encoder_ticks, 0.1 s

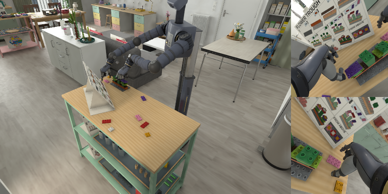R joints 61 19 -76 51 66 -39 -1, 696 -106 39, 0 0 -100, 85 53 0, 55, tips 15 0 125, 15 97 126, 6 44 74, -10 40 66, -21 39 60. L joints 65 26 -87 98 30 -89 98, 562 93 112, 0 0 -100, -92 -40 0, 25, tips 16 -19 107, 16 -75 107, 6 -44 74, -10 -40 66, -21 -39 59. Torso joints 829. Base. Camera 697 1470 893, -20 -79 -57, -97 23 3
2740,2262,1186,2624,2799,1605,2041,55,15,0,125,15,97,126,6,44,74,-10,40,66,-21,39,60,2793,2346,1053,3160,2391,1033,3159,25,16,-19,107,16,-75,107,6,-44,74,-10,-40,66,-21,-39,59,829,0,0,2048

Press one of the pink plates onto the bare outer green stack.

2736,2257,1187,2613,2803,1610,2032,43,15,8,118,15,86,120,6,43,75,-10,40,66,-21,39,60,2793,2346,1053,3160,2391,1033,3159,25,16,-19,107,16,-75,107,6,-44,74,-10,-40,66,-21,-39,59,829,0,0,2048
